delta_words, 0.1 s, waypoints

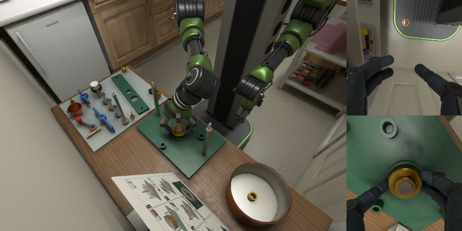R -5 583 377, 1 100 0, 100 -1 5, 48, tips 0 -33 145, 12 33 146, -12 33 146. L 297 701 518, 0 100 0, 72 0 70, 34, tips 0 26 146, 12 -25 147, -12 -25 147. Base. Camera 1429, -3 80 60, 100 4 0

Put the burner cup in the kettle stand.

R right 0 open 8t500495500i500505500m500505500 L up 1 tipaway 0 close 1t500500500i500500500m500500500 B500500500
